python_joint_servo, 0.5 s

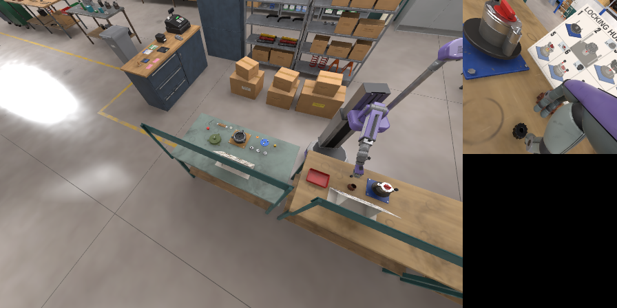R joints 18 81 26 23 -50 -39, 631 -123 81, 0 0 -100, 98 18 0, 36, tips 15 22 122, 23 73 123, 6 73 123, -9 32 78, -18 32 70. Torso joints 711. Base. Camera 1361 -1116 1626, -45 -16 -88, -17 98 -9
arm.servo_j([0.323, 1.414, 0.026, 0.394, -0.873, -0.679])
arm.gripper.move(0.036)
arm.move_thumb(0.015, 0.022, 0.122)
arm.move_index(0.023, 0.073, 0.123)
arm.move_middle(0.006, 0.073, 0.123)
arm.move_ring(-0.009, 0.032, 0.078)
arm.move_little(-0.018, 0.032, 0.070)
torso.move(0.711)
base.move(0.000, 0.000, 0.000)

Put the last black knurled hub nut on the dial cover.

arm.servo_j([0.345, 1.391, 0.038, 0.486, -0.918, -0.871])
arm.move_thumb(0.016, 0.022, 0.122)
arm.move_index(0.023, 0.074, 0.123)
arm.move_middle(0.006, 0.072, 0.123)
arm.move_little(-0.018, 0.032, 0.071)
